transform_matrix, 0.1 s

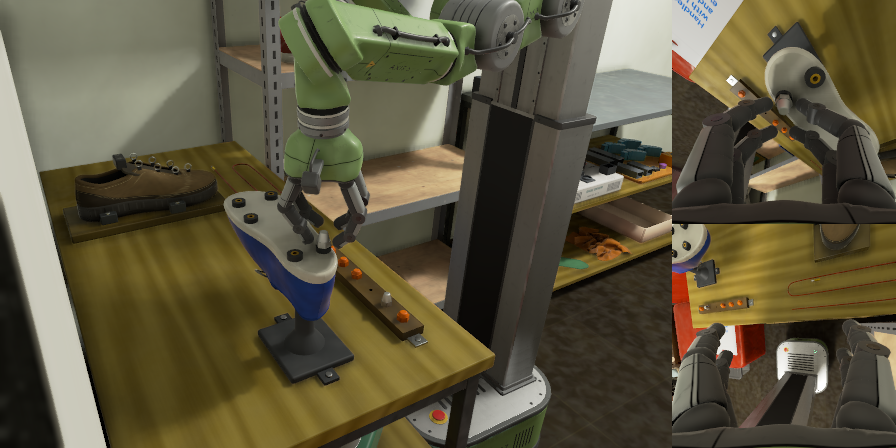R 344 -163 268, 37 32 -87, 0 -94 -34, 126, tips 18 -74 147, 18 74 147, -18 74 147, -18 -74 147. L 575 313 194, -10 -13 -99, 78 -63 0, 24, tips 18 20 146, 18 -20 146, -18 -15 144, -18 15 144. Base. Camera 872 879 538, -43 -77 -47, -88 47 2
right matrix: 0.929 -0.002 0.370 0.344 -0.128 -0.940 0.317 -0.163 0.347 -0.341 -0.873 0.268; gripper: 0.126; thumb: 0.018 -0.074 0.147; index: 0.018 0.074 0.147; middle: -0.018 0.074 0.147; ring: -0.018 -0.074 0.147
left matrix: 0.619 0.778 -0.103 0.575 0.767 -0.628 -0.135 0.313 -0.170 0.005 -0.986 0.194; gripper: 0.024; thumb: 0.018 0.020 0.146; index: 0.018 -0.020 0.146; middle: -0.018 -0.015 0.144; ring: -0.018 0.015 0.144
base: 0.000 0.000 0.000

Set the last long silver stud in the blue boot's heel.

right matrix: 0.929 -0.002 0.370 0.344 -0.128 -0.940 0.316 -0.163 0.348 -0.341 -0.873 0.268
left matrix: 0.618 0.779 -0.103 0.575 0.768 -0.627 -0.134 0.314 -0.169 0.004 -0.986 0.194; gripper: 0.025; thumb: 0.019 0.020 0.146; index: 0.018 -0.021 0.146; middle: -0.018 -0.019 0.147; ring: -0.018 0.020 0.146
